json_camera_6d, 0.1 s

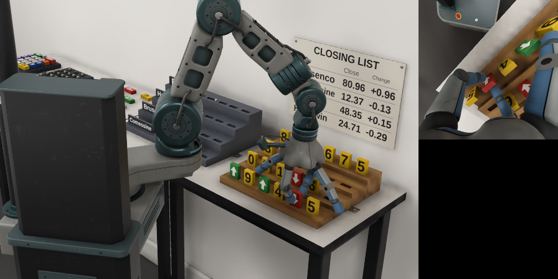R 217 135 1525, -4 89 45, 71 -29 64, 21, tips 0 -20 158, 124 0 138, 0 20 157, -124 0 138. Base. Camera 764, 1 -91 -41
{"arm": {"position": [0.217, 0.135, 1.525], "rotation": [-0.700, -0.348, 0.623, 0.712, -0.288, 0.640], "gripper": 0.021, "thumb": [0.000, -0.020, 0.158], "index": [0.124, 0.000, 0.138], "middle": [0.000, 0.020, 0.157], "ring": [-0.124, 0.000, 0.138]}, "base": [0.000, 0.000, 0.000]}

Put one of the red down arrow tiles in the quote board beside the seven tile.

{"arm": {"position": [0.217, 0.135, 1.526], "rotation": [-0.700, -0.348, 0.624, 0.713, -0.288, 0.639], "gripper": 0.021, "thumb": [0.000, -0.021, 0.157], "index": [0.124, 0.000, 0.138], "middle": [0.000, 0.020, 0.157], "ring": [-0.124, 0.000, 0.138]}, "base": [0.000, 0.000, 0.000]}
